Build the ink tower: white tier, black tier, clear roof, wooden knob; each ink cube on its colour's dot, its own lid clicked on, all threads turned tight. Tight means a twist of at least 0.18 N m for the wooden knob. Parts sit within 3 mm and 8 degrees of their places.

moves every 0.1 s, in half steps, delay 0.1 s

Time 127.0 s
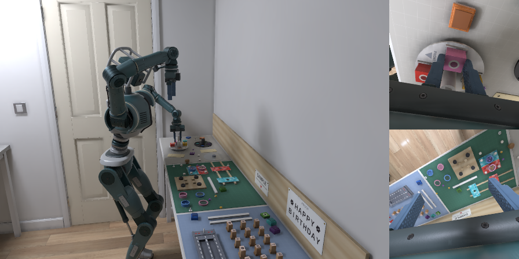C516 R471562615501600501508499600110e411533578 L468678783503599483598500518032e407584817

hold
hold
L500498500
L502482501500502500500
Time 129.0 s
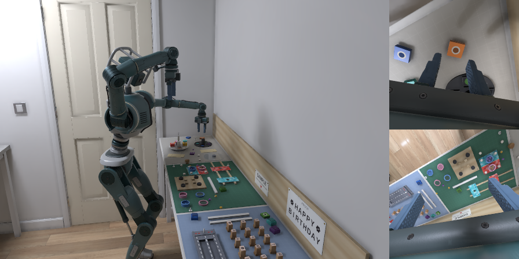C516 R472562615501600501508499600110e411533578 L515673833500600500588500453043e445606808

hold
L502520501
L503542499500502500500
L503552497
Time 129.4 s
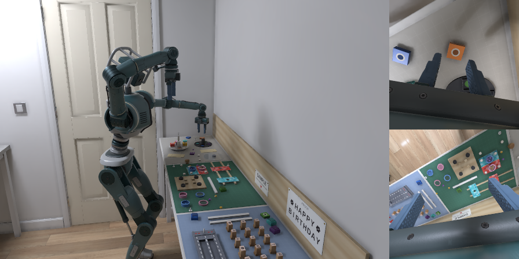C516 R471562615501600501508499600110e411533578 L516676833500600500588500453043e446606808

L503552499
L501542498
L500528500
L500514500
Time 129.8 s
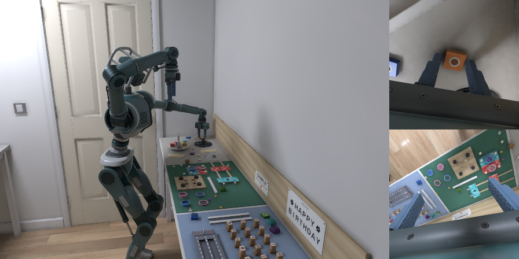C516 R471562615501600501508499600110e411533578 L516686832500600500588500453043e449611805

hold
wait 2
L500500500500500500460
L500500500500500500460
L500500500500500500461
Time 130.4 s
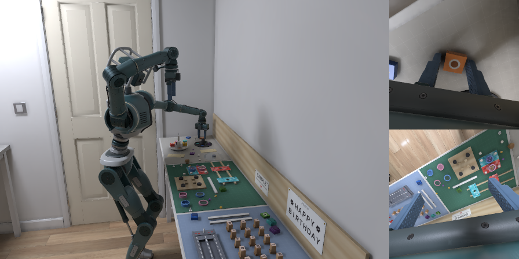C516 R471562615501600501508499600110e411533578 L516687832500600500588500453035e449612805

hold
hold
hold
L500486500
L498462499500496500500
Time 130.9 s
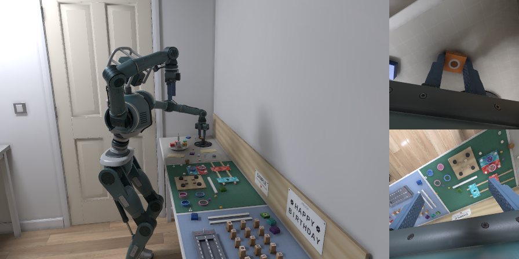C516 R471562615501600501508499600110e411533578 L516686832500600500588500453031e449611805

L484444488500488500500
L462438469500478500500
L436448453500472500500
L420470441498470499500
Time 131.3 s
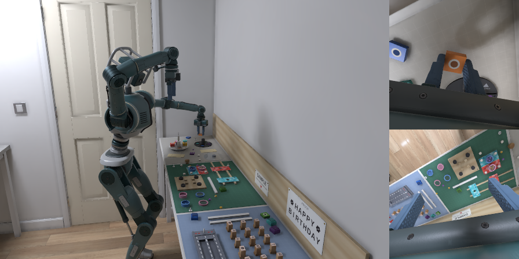C516 R472562615501600501508499600110e411533578 L512676829500600501592500461031e441606810

L409490431497468501500
L405498429497468501500
L405500429497468501500
L405500429497468501500
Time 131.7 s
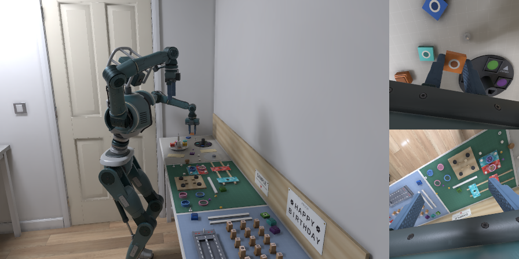C516 R472562615501600501508499600110e411533578 L491672814500600501599500486031e417592817

L407502430497468501500e433458502
L410502434497470501500
L421504441498474499500
L439508456499480502500
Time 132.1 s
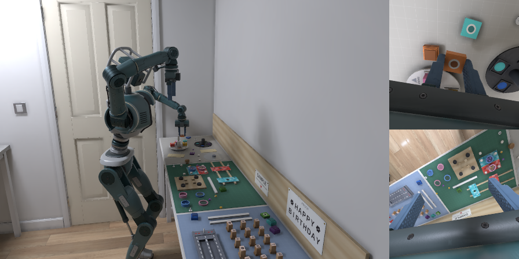C516 R471562615501600500508499600110e411533578 L471672799500600500600500509031e405583817

L463510472499488502500
L485506489
hold
hold
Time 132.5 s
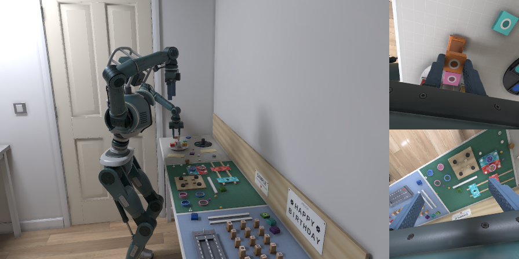C516 R471562615501600501508499600110e411533578 L464674794500600500599500516031e403581816

hold
L500514509
L500528515
L498534514
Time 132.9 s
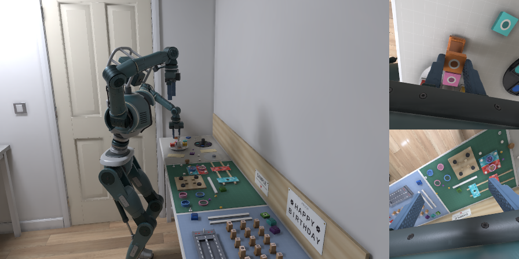C516 R471562615501600501508499600110e411533578 L464675795500600500599500517031e403581816

L498530510
L500522504
L501516503
L500516500
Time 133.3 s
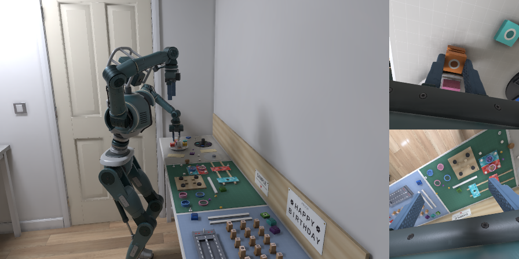C516 R471562615501600501508499600110e411533578 L464682797500600500599500516031e406583817

L498518499
L500512500
hold
hold
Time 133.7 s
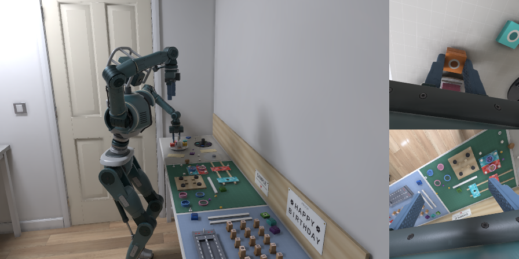C516 R471562615501600501508499600110e411533578 L464683797500600500599500516031e407584817

L500518500
L500526500
L500528500
L498532499
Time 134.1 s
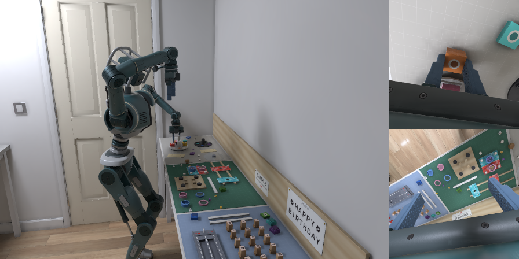C516 R471562614501600501508499600110e411533578 L464684797500600500599500517031e407584817

hold
L498526499
L500492500
L503454497
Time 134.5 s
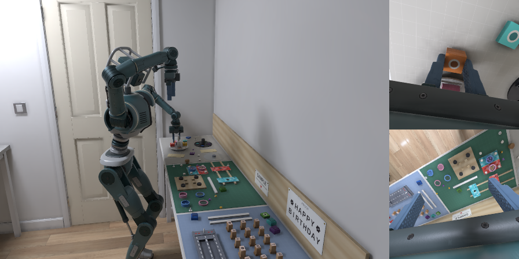C516 R471562614501600501508499600110e411533578 L464684797500600500599500517031e407584817

L521414488
L539402474
L566434458500498500500
L589472442
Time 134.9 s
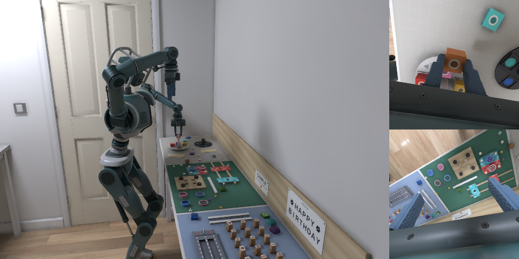C516 R471562615501600501508499600110e411533578 L472666792500600500599500517031e407584817

L592496426
L574508411
L531512400
L484514398498498499500
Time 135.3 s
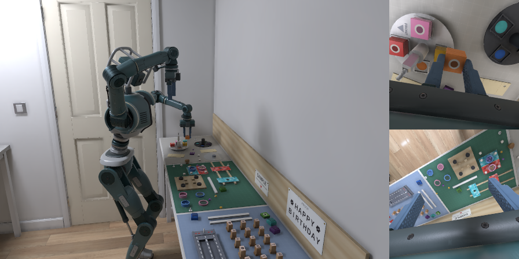C516 R472562615501600500508499600110e411533578 L487666776500600500599500517031e423595817

L445516406
L429522421
L442528444
L464532468
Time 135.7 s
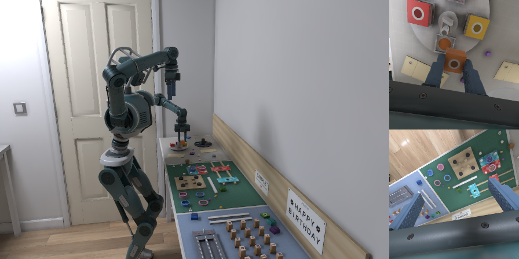C516 R471562615501600501508499600110e411533578 L476670758500600500598500518031e429601815

L484522486
L495508496
hold
hold
L497506521
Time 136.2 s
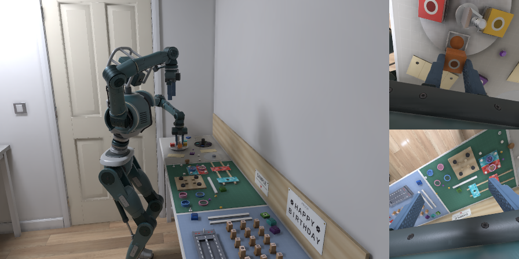C516 R471562615501600501508499600110e411533578 L473674755500600500598500518031e430603815

L493512539
L495514529
L499514511
L502514501
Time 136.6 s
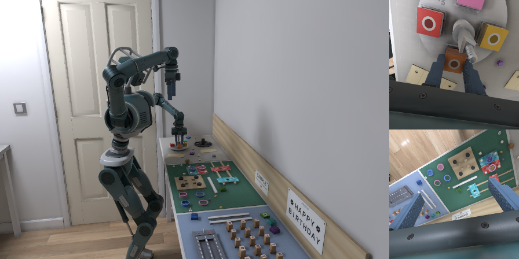C516 R471562615501600501508499600110e411533578 L472676760500600499598500518031e426600816

L501512498
L498508499
hold
hold
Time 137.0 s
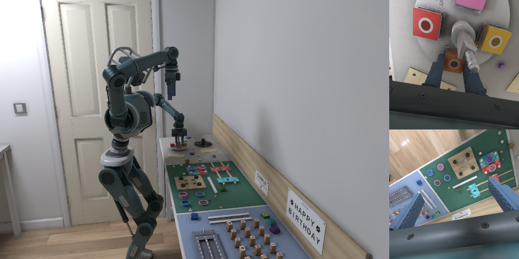C516 R471562615501600501508499600110e411533578 L472679760500600500598500518031e426601816

L500502500500500500512
hold
L500500500
hold
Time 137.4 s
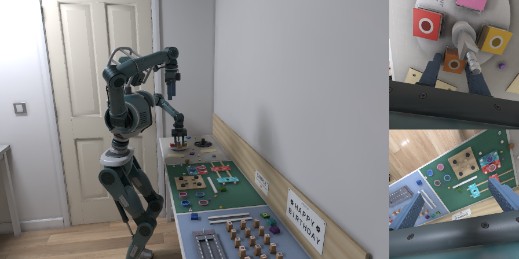C516 R471562615501600501508499600110e411533578 L472679760500600500598500518043e426601816

L502488501500502500500
L504470500500504500500
L519464493500508500500
L542474486500516500500
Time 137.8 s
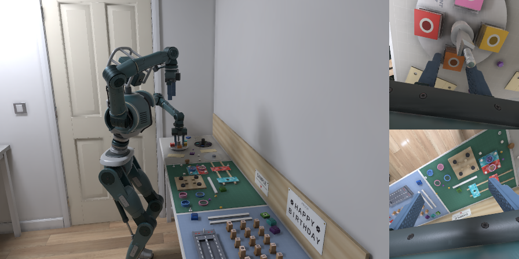C516 R471562615501600501508499600110e411533578 L473675760500600500599500516043e426600816

L558486498500524500500e539516487
L563492525500528500500
L570494553500532500500
L578494574500538500500
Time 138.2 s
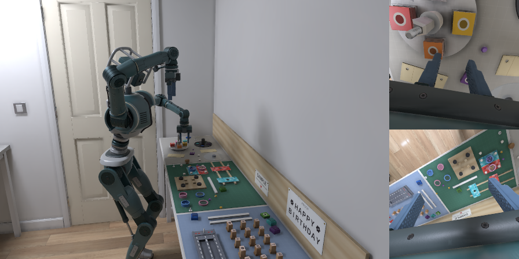C516 R472562615501600501508499600110e411533578 L485671762500600500600500497043e432602814

L586492586501542498500
L584492590501544498500
L581492591502546501500
L580492588503544499500
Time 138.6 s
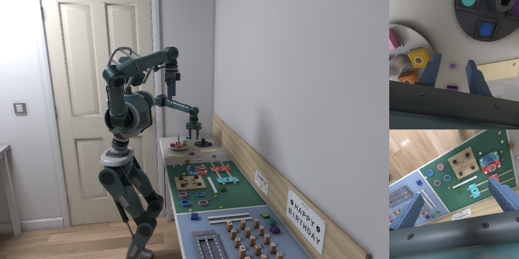C516 R472562615501600501508499600110e411533578 L501670778500600499596500470043e435603813

L570494577501536498500
L552496559501526498500
L531498537503516499500
L513500515503508499500
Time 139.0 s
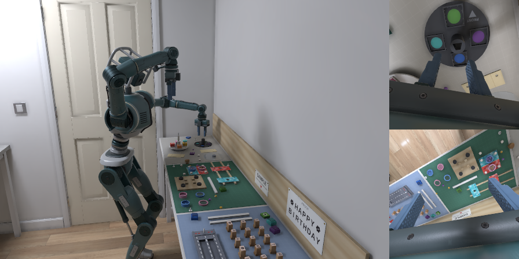C516 R472562615501600501508499600110e411533578 L516668796500600499583500445043e443606809

L503500503
hold
hold
L500526500
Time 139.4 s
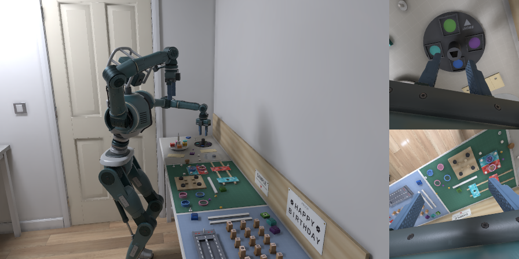C516 R471562615501600501508499600110e411533578 L517668797500600500582500443043e443606809

L500550500
L500552500
L500540500
L500522500
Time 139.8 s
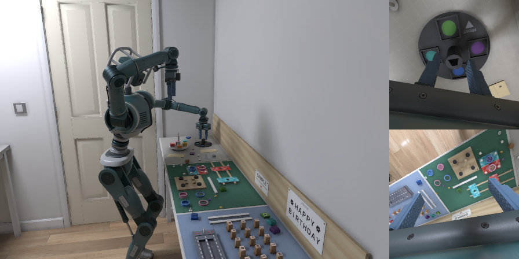C516 R472562615501600501508499600110e411533578 L517678797500600500582500443043e444609808

hold
hold
L500498500500500500460
L500498500500500500460
L500500500500500500460
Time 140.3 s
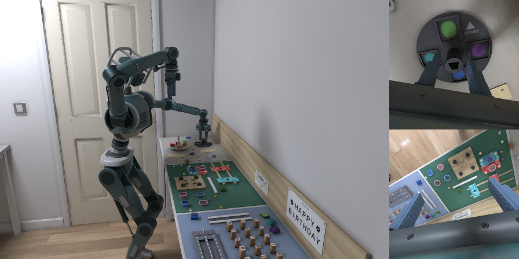C516 R471562615501600501508499600110e411533578 L517679797500600500582500443035e444609808

L500500500500500500466
hold
hold
L500496500
L500476500500494500500
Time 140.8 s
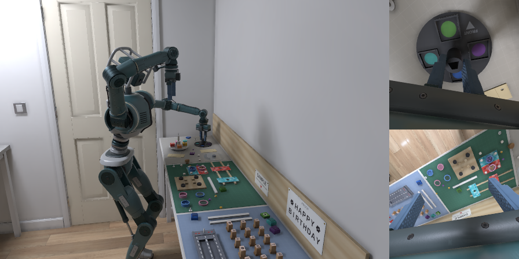C516 R471562615501600501508499600110e411533578 L517679797500600500582500443027e444609808

L498452499500484500500
L488438501500460500500
L477438502500436500500
L464444501500426500500e467468520
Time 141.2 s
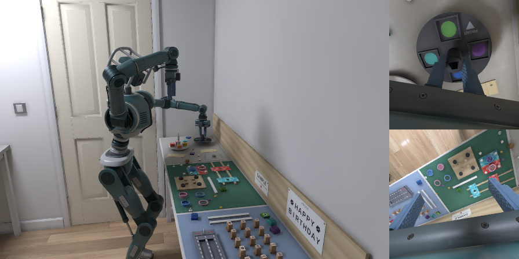C516 R472562615501600501508499600110e411533578 L516669797500600500593500463027e442606810

L455450501498426499500
L448456502498424499500
L445460501500424500500
L442464502499424502500
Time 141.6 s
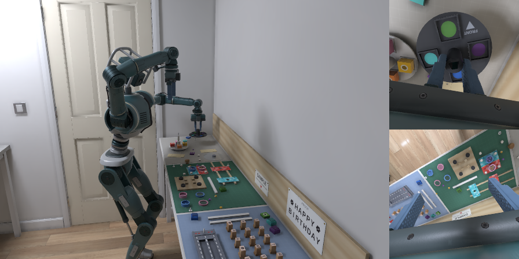C516 R471562615501600501508499600110e411533578 L505658797501600500598499518027e433600814

L442464502499424502500
L442466502500424500500
L442466502500426500500
L441466503498426499500
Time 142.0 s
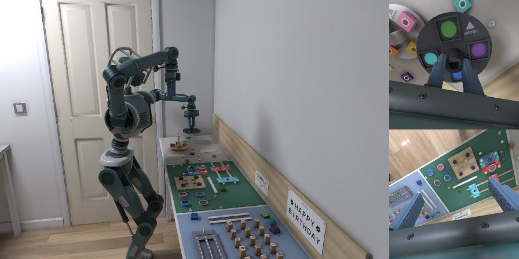C516 R472562615501600501508499600110e411533578 L492651798500600501573499569027e421593817

L444466503500426500500
L450470503500438500500
L460476501499454502500
L478486501499474502500
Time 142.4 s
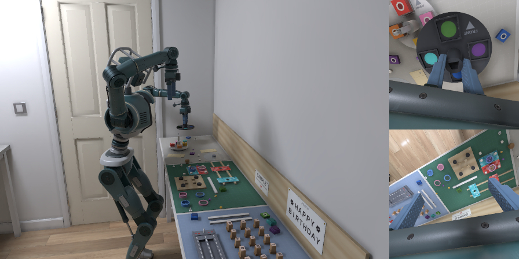C516 R471562615501600501508499600110e411533578 L481644798500600500531499595027e409587817

L493496501
hold
hold
L489500471
L479502437
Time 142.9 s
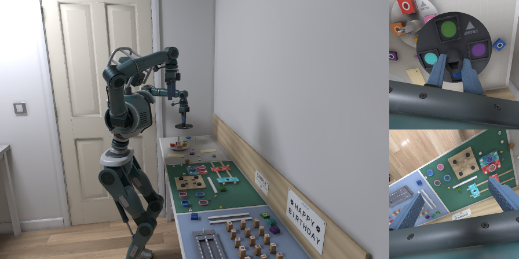C516 R472562615501600501508499600110e411533578 L479643798500600500524500597027e406585817

L468502408
L464504393498502499500
L468508408
L477514436
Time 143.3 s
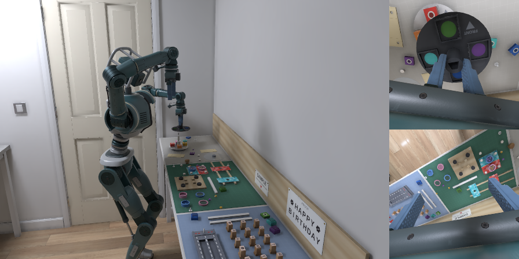C516 R471562615501600501508499600110e411533578 L473644780500600501525499597027e407585817

L487520465
L497528488
L501530498
L499530502
